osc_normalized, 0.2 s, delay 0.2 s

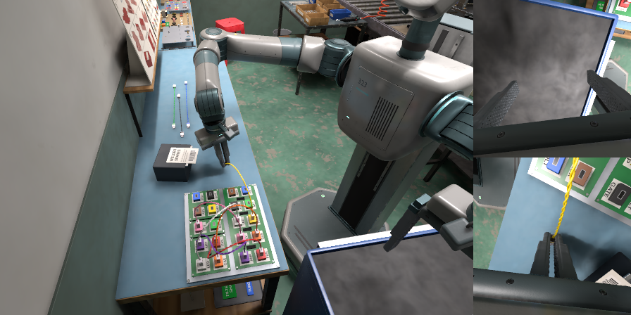R 536 -194 851, -15 -1 -99, 99 -3 -15, 8. L 452 399 1063, 0 0 -100, 0 -100 0, 128. Base. Camera 805 403 1509, -33 -63 -70, -88 47 -1

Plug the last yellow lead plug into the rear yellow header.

[0.153, 0.169, 0.061, 0.205, -0.030, -0.123, 1.00, 0.000, 0.000, 0.000, 0.000, 0.000, 0.000, -1.00, 0.000, 0.000, 0.000]
